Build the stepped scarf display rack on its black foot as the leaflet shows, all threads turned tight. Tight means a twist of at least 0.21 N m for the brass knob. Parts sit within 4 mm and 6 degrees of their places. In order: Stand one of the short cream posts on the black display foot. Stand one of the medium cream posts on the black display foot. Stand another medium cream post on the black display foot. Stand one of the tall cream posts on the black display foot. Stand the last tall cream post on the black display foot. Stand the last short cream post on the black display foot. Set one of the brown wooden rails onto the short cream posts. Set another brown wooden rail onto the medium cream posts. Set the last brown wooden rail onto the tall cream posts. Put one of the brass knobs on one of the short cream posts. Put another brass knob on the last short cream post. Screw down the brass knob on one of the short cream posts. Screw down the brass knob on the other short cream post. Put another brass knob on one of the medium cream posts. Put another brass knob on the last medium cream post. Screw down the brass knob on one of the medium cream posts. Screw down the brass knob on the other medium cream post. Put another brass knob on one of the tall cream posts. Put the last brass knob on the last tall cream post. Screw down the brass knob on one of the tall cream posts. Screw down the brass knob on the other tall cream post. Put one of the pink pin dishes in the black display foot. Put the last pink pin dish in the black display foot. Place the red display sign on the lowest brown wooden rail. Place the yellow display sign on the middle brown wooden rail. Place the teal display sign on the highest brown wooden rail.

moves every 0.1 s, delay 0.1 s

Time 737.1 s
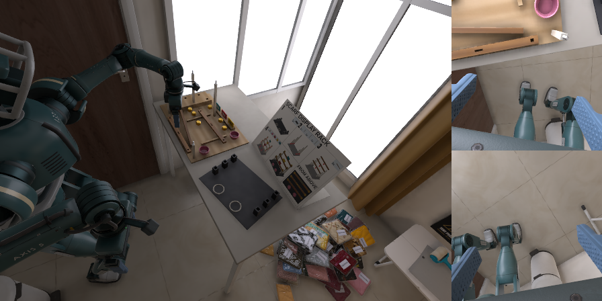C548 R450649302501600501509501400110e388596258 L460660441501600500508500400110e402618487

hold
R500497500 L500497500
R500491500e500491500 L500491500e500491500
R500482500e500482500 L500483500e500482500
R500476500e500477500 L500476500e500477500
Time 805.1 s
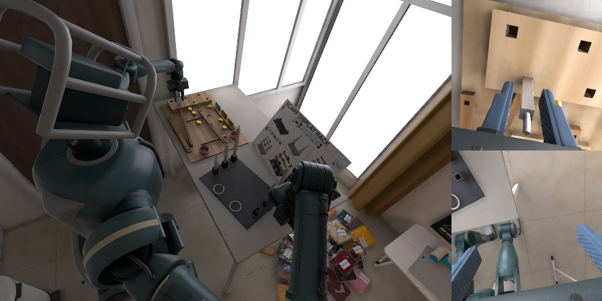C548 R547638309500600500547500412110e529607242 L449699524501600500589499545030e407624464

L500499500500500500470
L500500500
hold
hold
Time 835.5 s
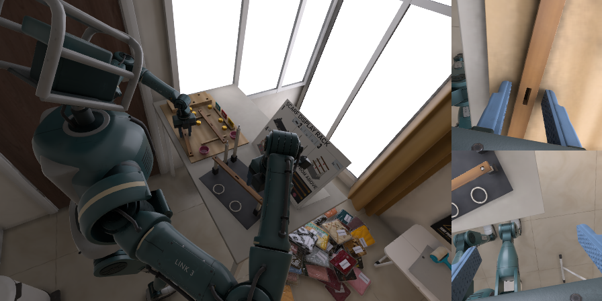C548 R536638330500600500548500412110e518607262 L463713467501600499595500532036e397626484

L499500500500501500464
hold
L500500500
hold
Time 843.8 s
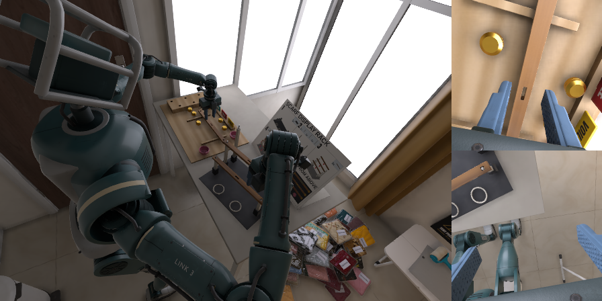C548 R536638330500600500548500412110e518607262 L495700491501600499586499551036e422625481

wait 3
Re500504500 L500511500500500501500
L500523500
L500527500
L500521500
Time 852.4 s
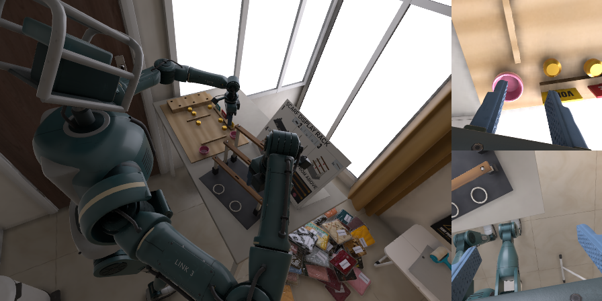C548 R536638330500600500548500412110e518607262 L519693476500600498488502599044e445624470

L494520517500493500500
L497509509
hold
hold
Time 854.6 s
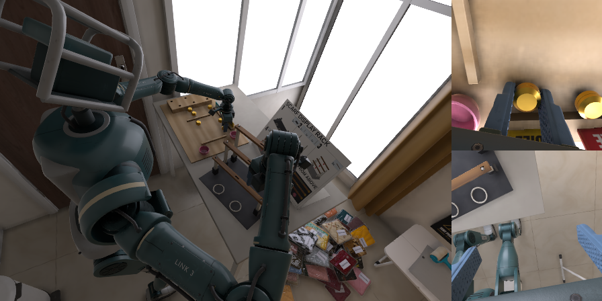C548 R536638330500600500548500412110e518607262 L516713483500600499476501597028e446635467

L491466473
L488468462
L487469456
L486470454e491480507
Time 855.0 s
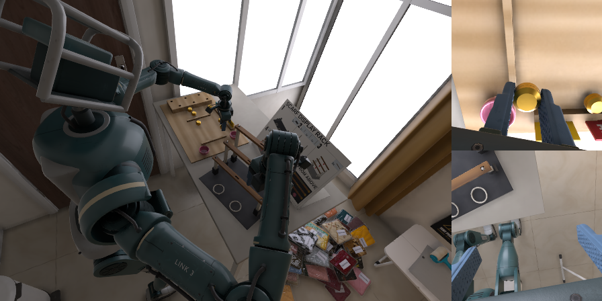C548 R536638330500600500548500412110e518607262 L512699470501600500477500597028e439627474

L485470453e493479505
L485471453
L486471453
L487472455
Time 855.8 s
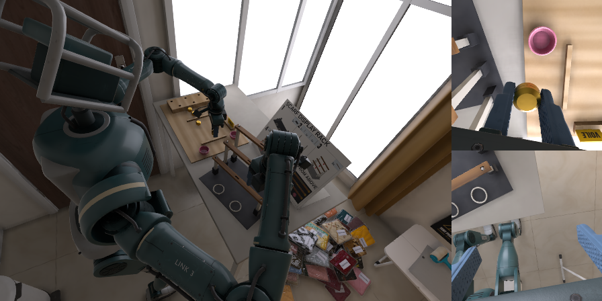C548 R536638330500600500548500412110e518608262 L502678436501600500477500597028e437614475

hold
hold
B501500503
B502501510
B505503521
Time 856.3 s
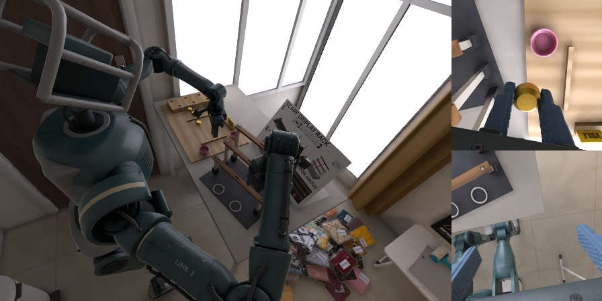C548 R536638331500600500548500412110e519608263 L501678436500600500476500597028e437614475

B508504533
L500500501 B510506544
B512507554
B514509562
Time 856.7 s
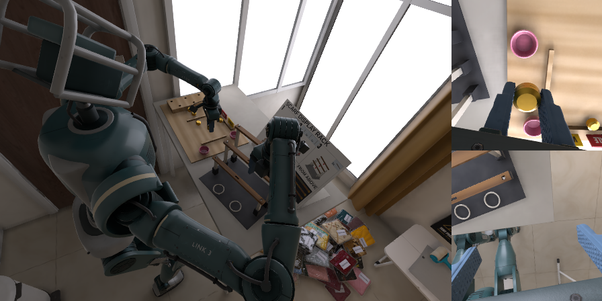C548 R540638345500600500556500417110e528608275 L495678447500600500468500595028e427614479

B515510568
B516510573
B517510576
B517511578
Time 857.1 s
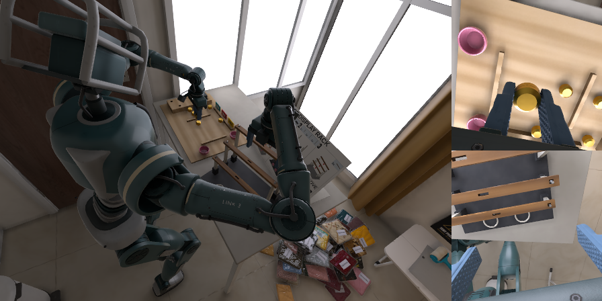C548 R542638376500600499572500430110e544608306 L477678467501600500449501586028e405613486

B517511577
B517511576
B516510572
B515509567
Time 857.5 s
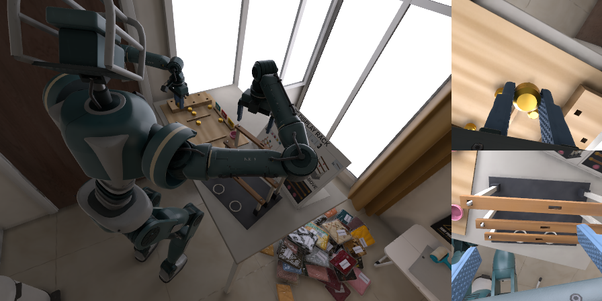C548 R536638413500600499586500449110e555608345 L453678486501600500431501572028e378613487

B513508559
B511507551
B509506542
B507504532
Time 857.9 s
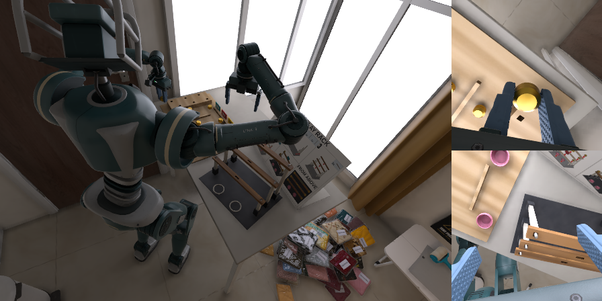C548 R526638439500600499594500465110e557608376 L430678496501600500419501558028e356614483

B505503520
B503501509
hold
hold
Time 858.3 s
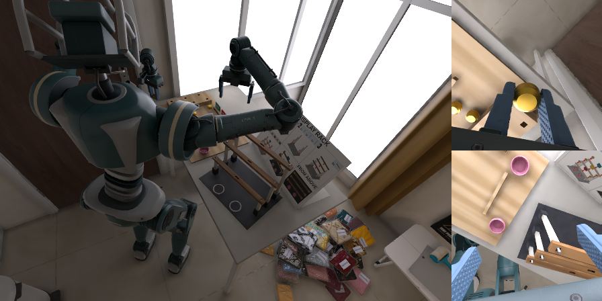C548 R521638449500600499596500472110e556608388 L422678499501600500415501552028e349614481

hold
hold
R493509509500497500460
R485519519500493500460
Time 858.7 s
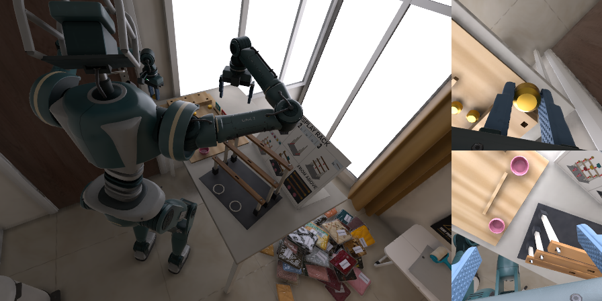C548 R521638449500600500596500472110e556608388 L422678499501600500415501552028e349613481

R478527527500491500460
R475530531500489500460
R474532532500488500460
R474533533500489500466
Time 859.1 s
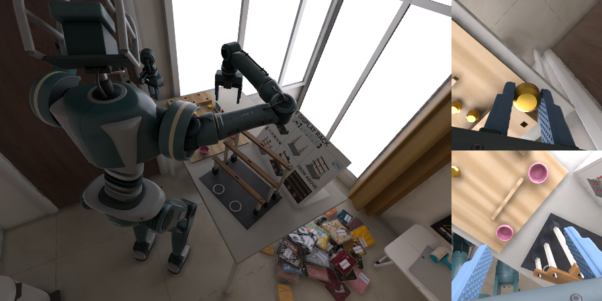C548 R513648459500600499599499484079e554609400 L422678499501600500415500552028e349613481

R474533533501489501500
R474533533501488501500e483507533
R474532533501488500500e479508535
R473532533501488500500
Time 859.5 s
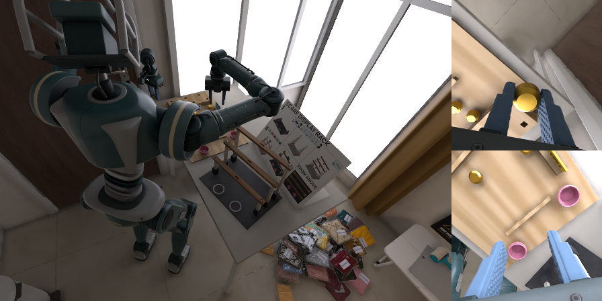C548 R501663473500600499600500502045e547613415 L422678499501600500415500552028e349613481

R473533533501489500500
R474532533501489500500
R474532533500488500500
R474532533500488500500
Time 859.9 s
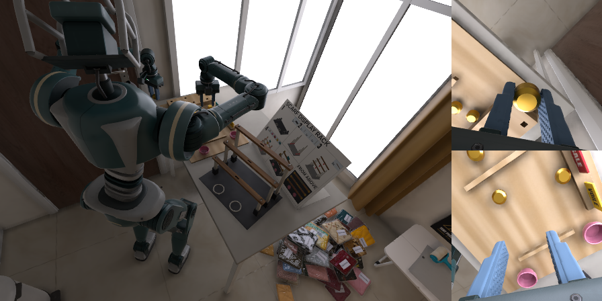C548 R489677487500600499598500519045e536619429 L422678499501600500415500552028e349614481

R474532534501489500500
R474532533501489500500
R474532533501488501500e459514523
R475530532501489501500
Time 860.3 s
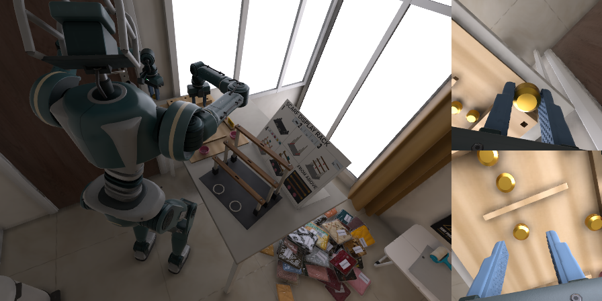C548 R478691501500600499594500535045e520627441 L422678499501600500415500552028e349614481

R480523526501491500500
R487516517501494500500
R494508509501497500500
hold
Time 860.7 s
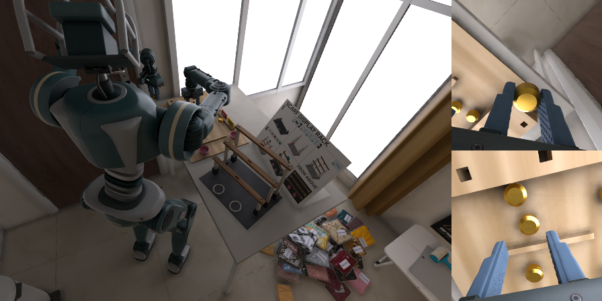C548 R469702512500600499588501547045e504632448 L422678499501600500415501552028e349614481

hold
hold
hold
R502508501500501500500
R504517501501502501500
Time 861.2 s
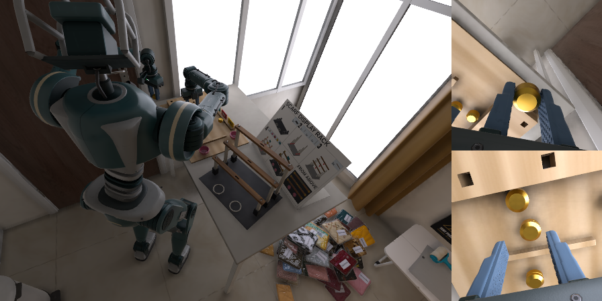C548 R469702513500600500588500548045e503633448 L422678499501600500415501552028e349614481

R503522501
R502522500500501501500
R501519500
R500514500
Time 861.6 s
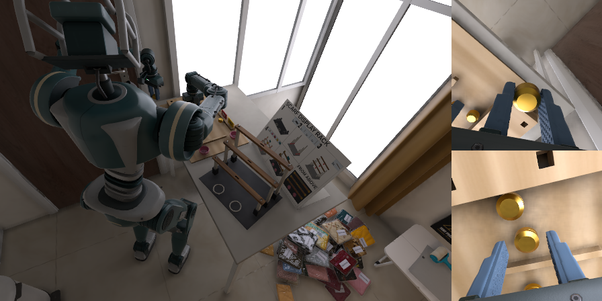C548 R470711513499600500589501546045e502637447 L422678499501600500415501552028e349614481

R500508500
hold
hold
R500499500500500500460
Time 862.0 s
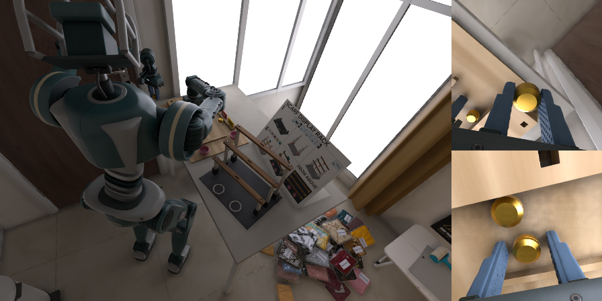C548 R470715513499600500589501546045e500640447 L422678499501600500415501552028e349614481

R500499500500500500460
R500500500500500500460
R501500500500500500464
hold
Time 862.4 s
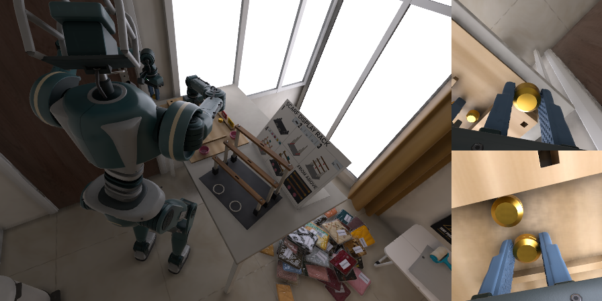C548 R470715513499600500589501546029e500640447 L422678499501600500415501552028e349614481

R500500500
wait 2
R500485500
R500469500
R500456500e513474501
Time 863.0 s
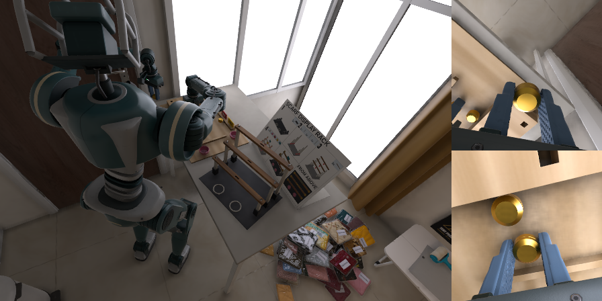C548 R470713513499600500589501546028e501639447 L422678499501600500415501552028e349614481

R500451500500500500500
R500448500
R500449499
R500459499
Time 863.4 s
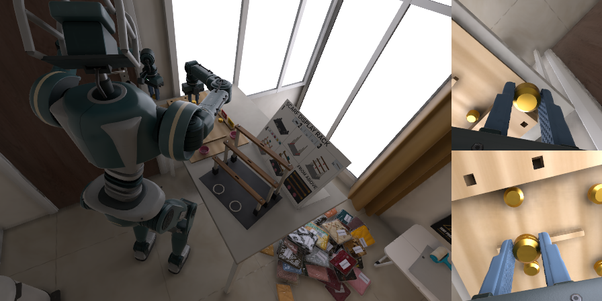C548 R470692513498600501589501546028e506628447 L422678499501600500415501552028e349614481

R500471500
R500486500
R500495500
hold
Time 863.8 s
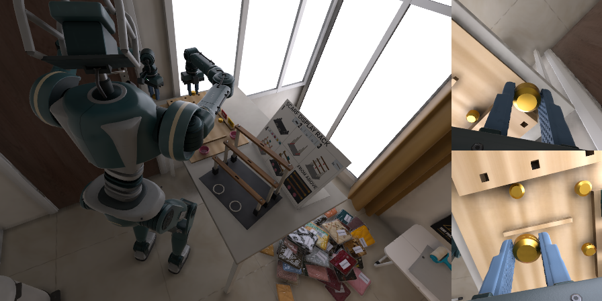C548 R470678513498600500589501546028e508622447 L422678499501600500415501552028e349614481

hold
B498499496
B494497485
B487493470
B480490455
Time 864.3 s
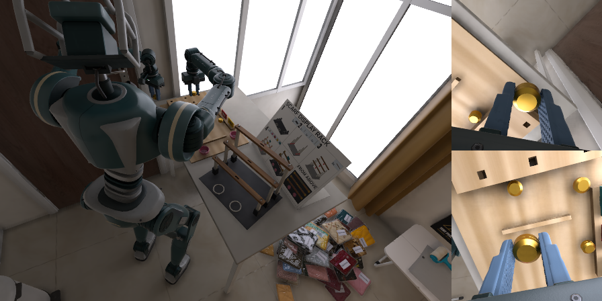C548 R473679511499600500589501545028e509622445 L424678498501600500416501554028e351614482

B474487444
B470486435
B468485430
B468485430
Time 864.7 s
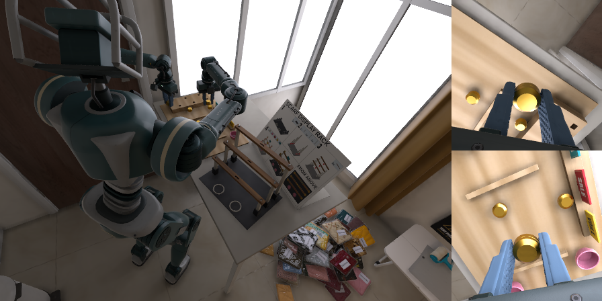C548 R495679490498600501595501530028e520622418 L445678485501600500426501567028e370614480

B469486432
B473488439
B477489449
B483492463
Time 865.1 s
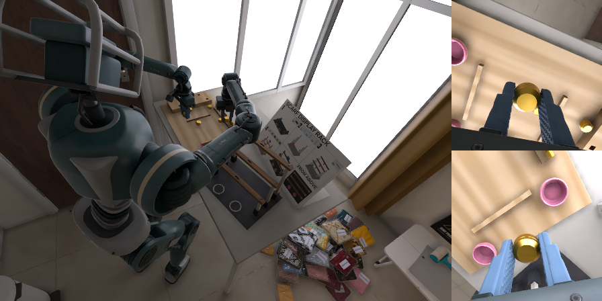C548 R518679458498600501600501510028e528622383 L468678463500600500441500580028e393613474

B490495477
hold
hold
hold
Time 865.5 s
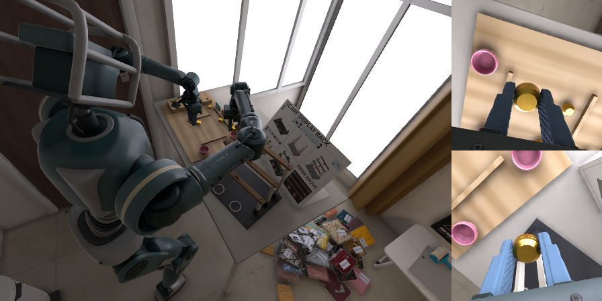C548 R524678445499600501600501502028e529622369 L475677454501600500447500585028e402613470

hold
hold
hold
hold
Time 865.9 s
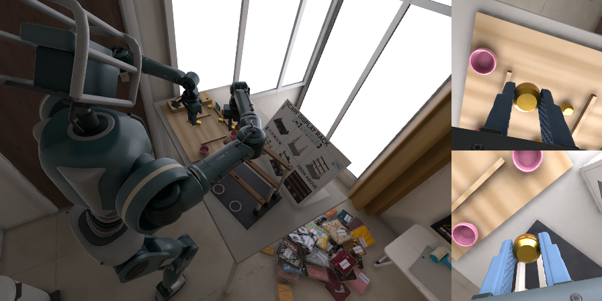C548 R524679445499600501600501502028e529622370 L475678454501600500447501585028e401614471

R501486496500499500500
R502470492500498500500
R503458489500498500500
R503453486500497500500
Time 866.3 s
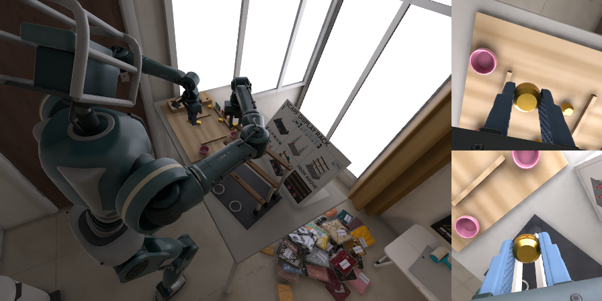C548 R525670443499600501600501504028e530619368 L475678454501600500447501585028e401614471

R505451483499496500500
R506455479499495500500e509476484
R508471467499493500500e517484471
R512488455499491500500e524496459
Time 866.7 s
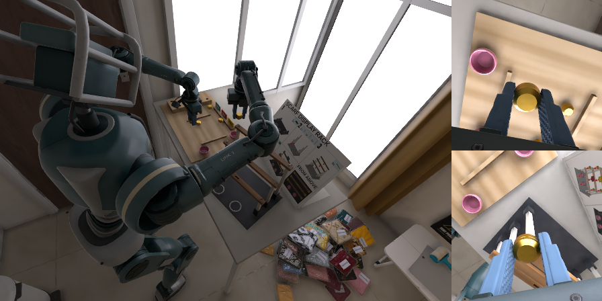C548 R527650435499600501599501511028e534609362 L475678454501600500447501585028e401613471

R514499449500489501500e525503454
R514503448499488501500
R513506448499488500500
R513509450499489500500
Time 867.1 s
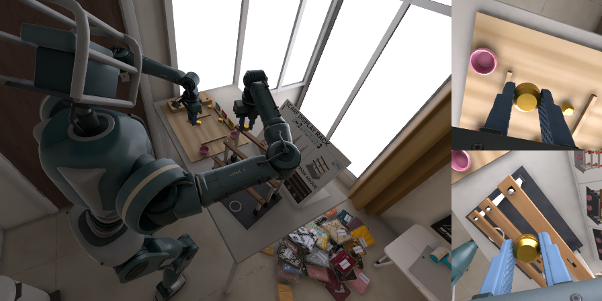C548 R533650413499600501596501527028e545609343 L475678454501600500447501585028e401614471

R513512450499489500500
R513515451499489501500
R513518452500489501500
R512520452500489500500e499509449
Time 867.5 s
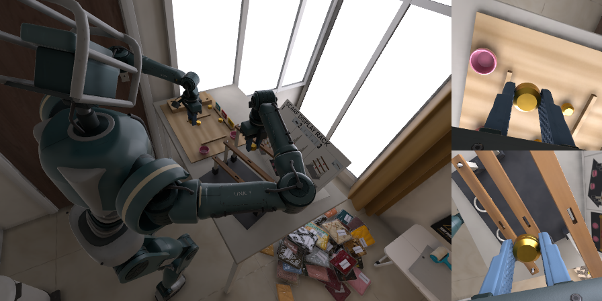C548 R539655392499600501590500543028e550613321 L475678454501600500447501585028e401614471

R512521453499490500500e496508450
R512521454499490500500e491506452
R512524455500490500500
R510525457500490501500
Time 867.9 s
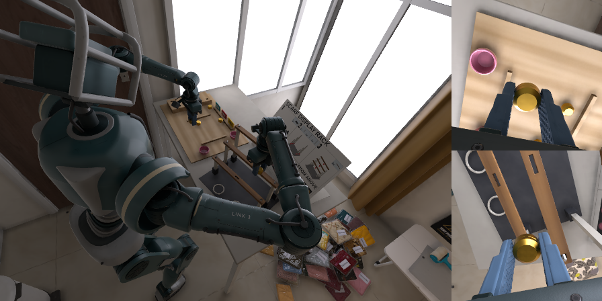C548 R544665371500600501582500557028e548617299 L475678454501600500447501585028e402613471

R508523464500492501500
R507521474500494500500
R504512486
R501504495
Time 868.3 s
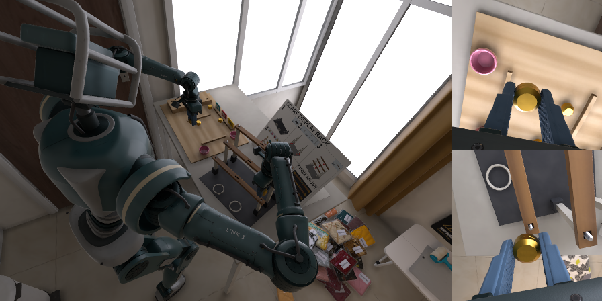C548 R548674357500600501576500565028e542620283 L475678454501600500447501585028e401614471

hold
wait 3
R500499501
hold
hold
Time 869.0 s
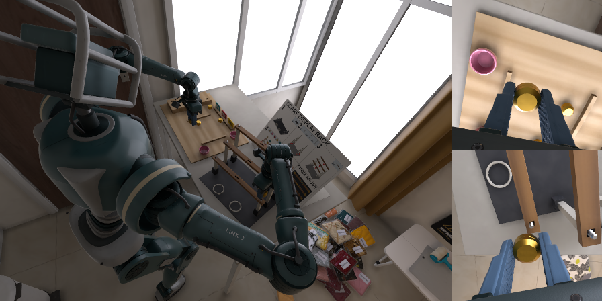C548 R548674357500600501576500565028e542620282 L475678454501600500447501585028e401614471

hold
R502507500
R503515500
R503518500
R503517501
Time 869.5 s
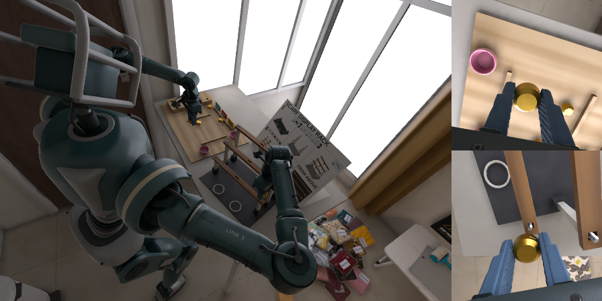C548 R549678357500600501576500565028e542621282 L475678454501600500447501585028e401614471

R502514502
R500510502
R499507502
R499506502
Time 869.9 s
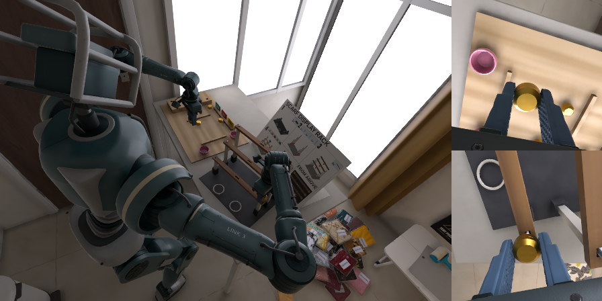C548 R549684358500600501576500565028e542622283 L475678454501600500447501585028e401614471

R500506501
R500506500
R500504500
hold
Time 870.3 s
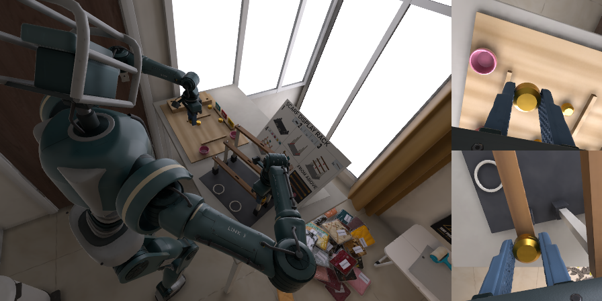C548 R549686358500600501576500565028e543623284 L475678454501600500447501585028e401614471

hold
L508499489500495500500
L515498476500490500500
L522497466500486500500
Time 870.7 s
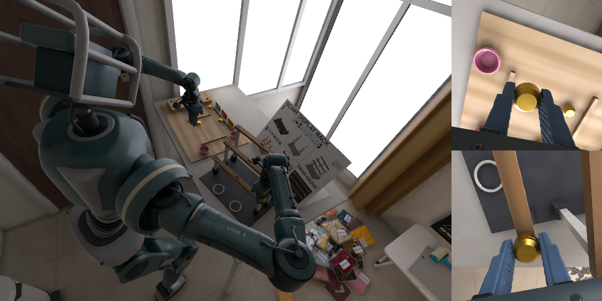C548 R549686358500600501576500565028e543623284 L477677451501600500443501582028e403614470

L526496461500484500500
L527496459500483500500
L527496458500482500500
L527496458500482500500e537494481
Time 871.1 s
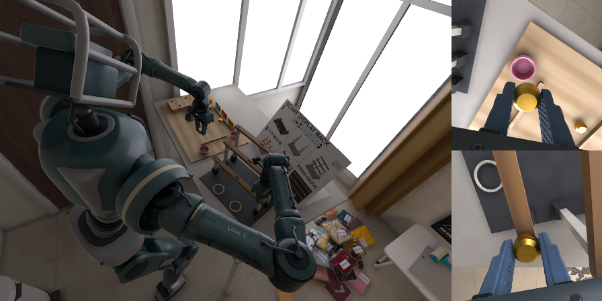C548 R549686358500600501576500565028e543623284 L488676434500600500425500566028e417613466

L527496459500482500500
L527497459500482499500
L525497461499484499500
L520497470499487500500
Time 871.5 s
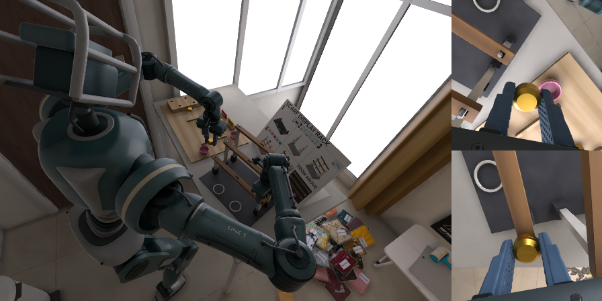C548 R549686358500600501576500565028e543623284 L499675416500600500410501543028e434611457

L514498479500491500500
L507499490
L502499497500499499500
hold
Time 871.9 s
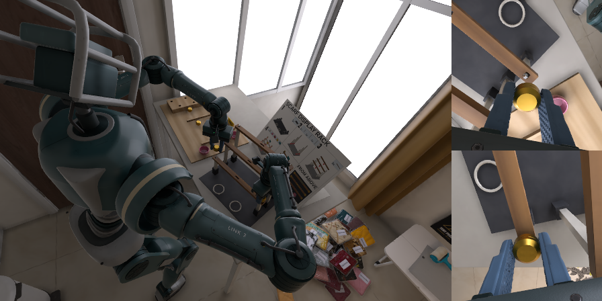C548 R549686358500600501576500565028e543623284 L504674408500600499406501533028e442611450

hold
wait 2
L500501501
L500501502
hold
